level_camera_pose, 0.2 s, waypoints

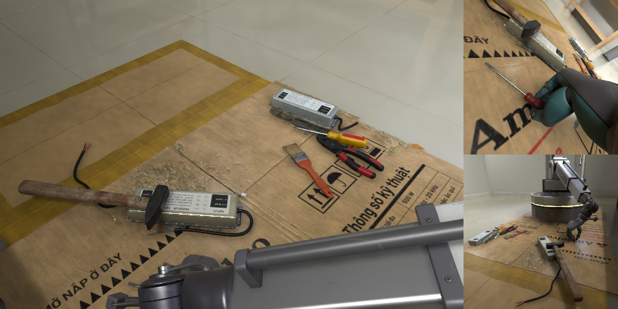R -67 630 302, 0 100 -2, 21 2 98, 20, tips 15 25 123, 21 61 122, 4 59 124, -13 58 119, -28 65 108. Camera 655, 0 68 73, 100 0 0
R483658326500600498521502598020t500500500i500500500m500500500r500500500l500500500

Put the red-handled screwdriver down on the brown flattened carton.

R483658326500600498521502598002t503528488i499485495m501493496r500496500l500492500
